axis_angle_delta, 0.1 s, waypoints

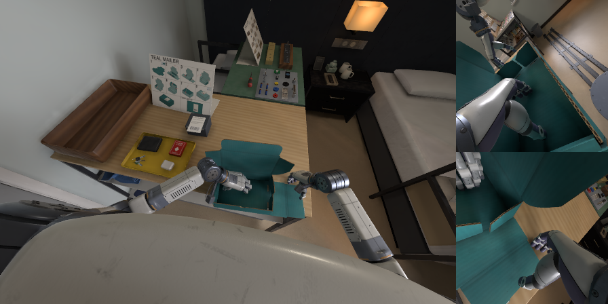R 416 -245 905, -22 -12 -97, 86 44 -25, 73, tips 15 3 125, 21 91 125, 4 91 125, -12 92 122, -27 90 109. L 360 27 896, 8 0 -100, -8 100 -1, 89, tips 15 5 125, 19 -98 126, 4 -99 125, -13 -99 122, -27 -98 106. Base. Head 11 57. Camera 116 15 1601, 53 11 -84, 20 -98 0

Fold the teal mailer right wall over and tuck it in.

right position: -2.1 -0.4 -0.3; rotation: -0.09 0.33 -0.94 2.7; gripper: 7.3; thumb: 0.0 0.0 0.0; index: 0.0 -0.1 0.0; middle: 0.0 0.0 0.0; ring: 0.0 0.0 0.0; little: -0.1 0.3 -0.1
left position: -0.5 0.1 -1.0; rotation: 0.27 0.19 -0.94 3.3; gripper: 7.4; thumb: 0.1 -1.0 0.2; index: 0.1 0.5 0.1; middle: 0.1 0.2 0.0; ring: 0.0 0.0 0.0; little: -0.1 -0.2 0.0
base: 0.0 0.0 0.0
head: -0.2 -0.1
